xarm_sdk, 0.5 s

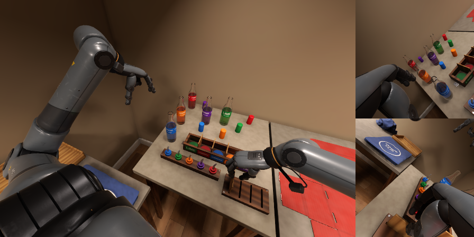R 458 34 108, -2 5 -100, -23 97 6, 16, tips 16 30 124, 25 63 125, 6 63 124, -13 40 67. L 400 456 327, 0 0 -100, -100 0 0, 96, tips 17 13 122, 29 -106 123, 6 -107 125, -13 -40 67. Base. Head 38 40. Camera 117 52 603, 60 47 -64, 61 -79 0
right.set_servo_cartesian([457.6, 34.2, 107.6, 176.8, -0.4, -166.7])
right.set_gripper_position(144)
right.move_thumb(16.2, 30.1, 123.7)
right.move_index(24.9, 63.0, 125.0)
right.move_middle(5.6, 62.7, 124.3)
right.move_ring(-13.1, 40.4, 66.6)
left.set_servo_cartesian([399.9, 456.0, 327.1, -180.0, 0.0, -90.0])
left.set_gripper_position(850)
left.move_thumb(16.8, 12.9, 121.8)
left.move_index(29.1, -106.0, 123.5)
left.move_middle(5.6, -106.9, 124.6)
left.move_ring(-13.1, -40.3, 67.1)
base.move(0.0, 0.0, 0.0)
head.move(37.8, 40.0)

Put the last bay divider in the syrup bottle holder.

right.set_servo_cartesian([458.8, 34.7, 86.5, 176.8, -0.5, -166.7])
right.set_gripper_position(141)
right.move_thumb(16.3, 30.2, 123.8)
right.move_index(25.0, 62.9, 125.0)
right.move_middle(5.6, 62.3, 124.4)
right.move_ring(-13.2, 40.4, 66.7)
left.set_servo_cartesian([400.2, 456.0, 326.9, -180.0, 0.0, -90.0])
left.move_thumb(16.8, 12.6, 122.0)
left.move_ring(-12.9, -40.3, 67.0)
